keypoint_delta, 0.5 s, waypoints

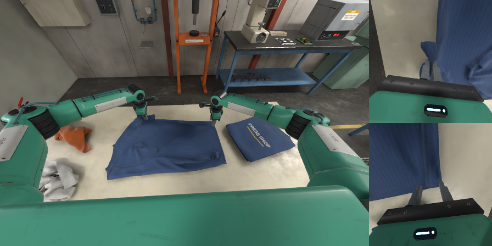R 190 655 527, 0 100 0, -4 0 100, 45. L -252 613 530, 0 100 6, 5 6 -100, 6. Base. Head -3 52. Camera 1499, 0 79 62, 100 0 0

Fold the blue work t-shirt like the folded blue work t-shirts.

R500500500 L506478440499499530500495521 B500500500 E500500
